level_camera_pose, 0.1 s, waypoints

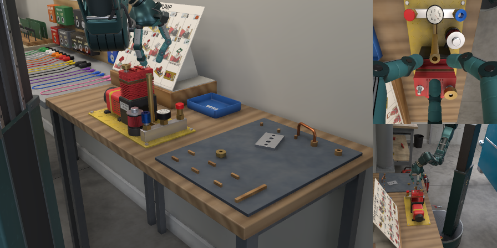R -114 256 1126, 0 100 0, -99 0 -14, 38, tips 0 -27 153, 24 14 153, -24 14 153. Base. Camera 468, -1 38 93, 100 3 0
R471564532500600500401500486038t500500500i500500500m500500500 B500500500

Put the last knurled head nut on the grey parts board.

R456564540500600500401500485038
